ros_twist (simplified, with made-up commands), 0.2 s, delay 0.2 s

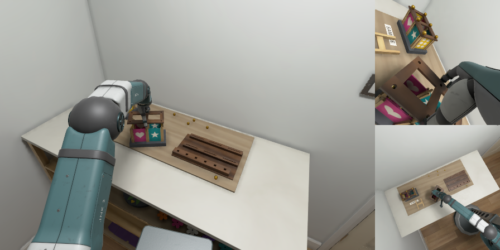R 195 -728 150, -9 -3 -100, 29 -96 1, 64, tips 15 -7 124, 15 99 125, 6 44 67. Base. Camera -120 6 724, 12 -78 -62, -98 -19 4

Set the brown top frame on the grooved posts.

twist: {linear: {x: -0.001, y: 0.000, z: -0.027}, angular: {x: 0.00, y: 0.00, z: 0.00}}
gripper: {position: 0.049}
thumb: {thumb_x: 0.000, thumb_y: 0.000, thumb_z: 0.000}
index: {index_x: 0.000, index_y: 0.000, index_z: 0.000}
middle: {middle_x: 0.000, middle_y: 0.000, middle_z: 0.000}
cmd_vel: {linear: {x: 0.000, y: 0.000}, angular: {z: 0.00}}
